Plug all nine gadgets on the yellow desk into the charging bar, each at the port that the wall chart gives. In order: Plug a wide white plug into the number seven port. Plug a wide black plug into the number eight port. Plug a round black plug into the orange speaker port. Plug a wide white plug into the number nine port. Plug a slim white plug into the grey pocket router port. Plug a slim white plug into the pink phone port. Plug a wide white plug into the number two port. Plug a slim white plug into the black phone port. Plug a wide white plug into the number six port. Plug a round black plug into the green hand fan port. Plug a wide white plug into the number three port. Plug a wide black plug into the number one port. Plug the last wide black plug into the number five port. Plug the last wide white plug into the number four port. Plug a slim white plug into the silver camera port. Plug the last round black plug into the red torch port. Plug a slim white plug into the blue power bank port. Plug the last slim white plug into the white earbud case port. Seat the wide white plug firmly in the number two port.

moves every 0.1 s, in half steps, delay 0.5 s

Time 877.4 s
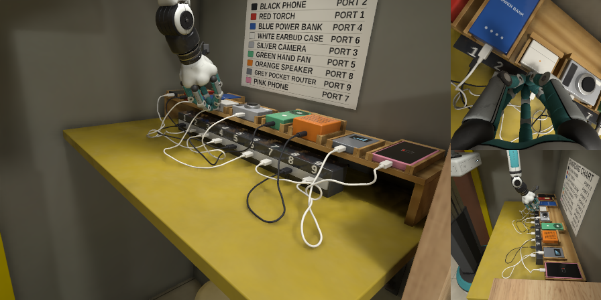C520 R492545471534583544541529413009t500488646i510497644m506510646r492510646l488496646e458392432

R513496510505500494500
hold
hold
hold
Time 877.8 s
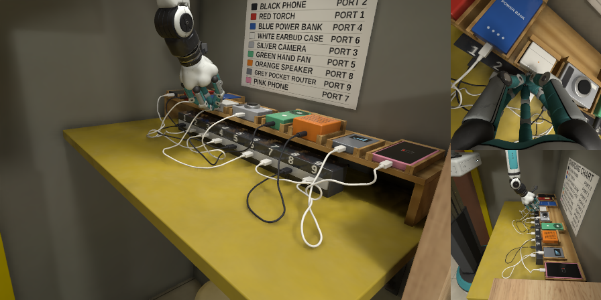C520 R493545471535581547545530416009t500488646i510497644m506510646r490510646l486496647e459394432

hold
hold
hold
hold
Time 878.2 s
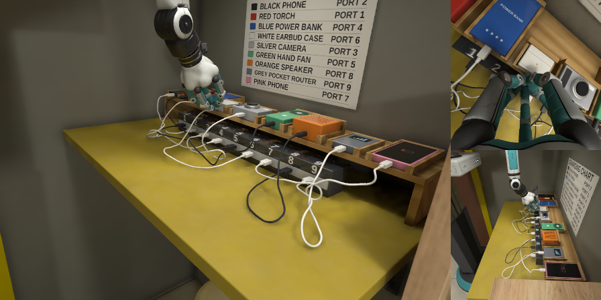C520 R494544472537579548545530416010t500488646i510497644m506510646r490511646l486496647e459394432

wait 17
R506498503
R502498498
R502498498t500501499i500500501m500498499r503498498l504501498
R502496498t500498500i503499501m502501500r501500499l500500499
R500494498t500494501i507498502m505505501r498504501l496499501
R500492498t500497501i504498502m503502501r500502501l498500501
R496490496500502498500t500495501i506498502m504504501r498505501l495499501
R491486491498504496500t500499500i502499500m501501500r499502500l498499500
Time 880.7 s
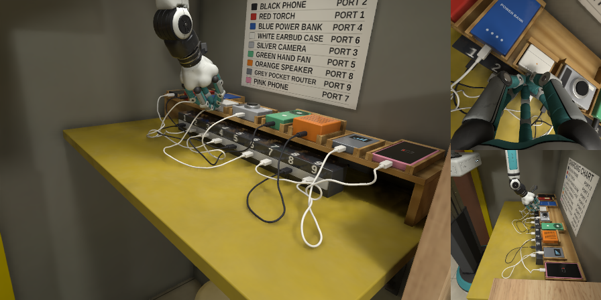C520 R494545472537579548545530416009t500488646i510497645m506510646r491510646l487495646e459394432

R481480486497506492500t500495500i505498500m503504500r497504500l496498500
R476474479495508489500t500499500i501500500m500501500r499500500l499500500
R471462475493510489500t500496500i504499500m502503500r498503500l497499500
R467456472491512489500t500499500i502500500m501501500r499501500l499500500
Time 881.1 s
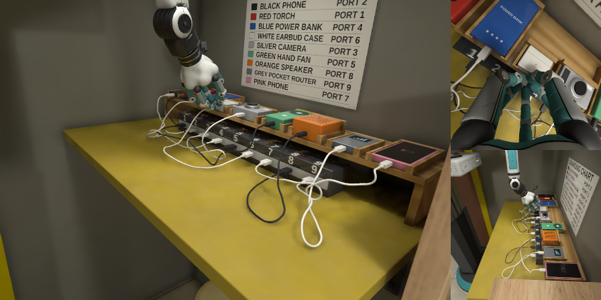C520 R494543472538579548545530416017t500483647i515495647m510513647r490513647l484495647e459393432

R471468473493508495500t500496500i505498500m503504500r498504500l496499500
R475484471494502503500t500499500i501499500m501501500r499501500l499500500
R470488460490500513500t500496500i504499500m503504500r498503500l496499500
R458486447486502519500t500499500i501500500m501501500r499501500l498499500
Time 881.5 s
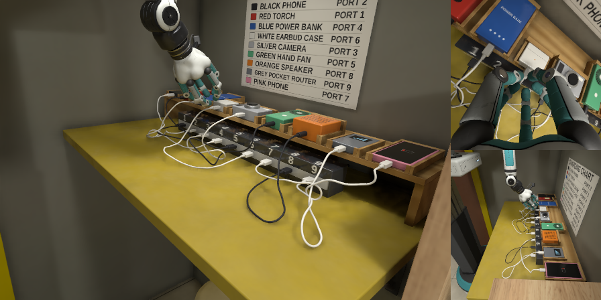C520 R489537468546577543542524412023t500480647i518494647m511516647r488516647l482494647e453387434

R450482442484502518500t500496500i504499500m503504500r497504500l495498500
R450482444486500519500t500499500i501499500m501501500r499501500l498499500
R463488456488500515500t500496500i504498500m502503500r498503500l496499500
R477492471493500509500t500494500i507498500m504505500r496505500l494498500
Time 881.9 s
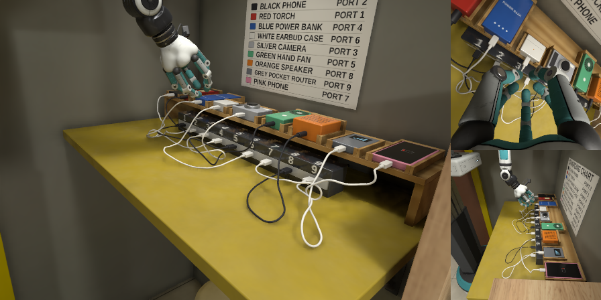C520 R482533461546581536539519410030t500477647i521493647m513518646r487518647l479493647e448380432

R490496485497500506500t500493500i507498500m504506500r496506500l494498500
hold
hold
hold
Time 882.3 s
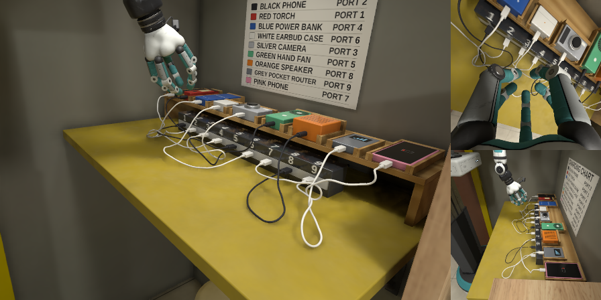C520 R472529449536589527536514408036t500474647i524492647m515521646r485521647l475492647e444372426

R498506504504500498500t500501500i499500500m499499500r501499500l501500500
R493516511511500495500t500503500l502501500
R487532523517498492500t500502500l501500500
R480542530523498491500t500507497i490503496m495492496r506492496l510503496
